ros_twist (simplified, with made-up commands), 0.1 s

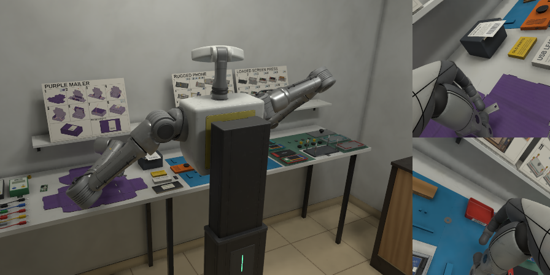R 462 -460 153, -1 0 -100, 97 -24 -1, 5, tips 17 35 122, 18 66 124, 7 47 80, -11 43 72. L 507 306 66, -6 -9 -99, -85 52 0, 0, tips 18 -40 122, 19 -60 123, 7 -48 70, -11 -46 62. Base. Camera -1135 665 896, 83 -43 -35, -45 -89 2

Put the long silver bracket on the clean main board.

right_twist: {linear: {x: 0.000, y: 0.000, z: 0.000}, angular: {x: 0.00, y: 0.00, z: 0.00}}
right_gripper: {position: 0.005}
right_thumb: {thumb_x: 0.000, thumb_y: 0.000, thumb_z: 0.000}
right_index: {index_x: 0.000, index_y: 0.000, index_z: 0.000}
right_middle: {middle_x: 0.000, middle_y: 0.000, middle_z: 0.000}
right_ring: {ring_x: 0.000, ring_y: 0.000, ring_z: 0.000}
left_twist: {linear: {x: -0.030, y: -0.262, z: 0.006}, angular: {x: 0.00, y: 0.00, z: -0.43}}
left_gripper: {position: 0.000}
left_thumb: {thumb_x: 0.000, thumb_y: 0.000, thumb_z: 0.000}
left_index: {index_x: 0.000, index_y: 0.000, index_z: 0.000}
left_middle: {middle_x: 0.000, middle_y: 0.000, middle_z: 0.000}
left_ring: {ring_x: 0.000, ring_y: 0.000, ring_z: 0.000}
cmd_vel: {linear: {x: 0.000, y: 0.000}, angular: {z: 0.00}}
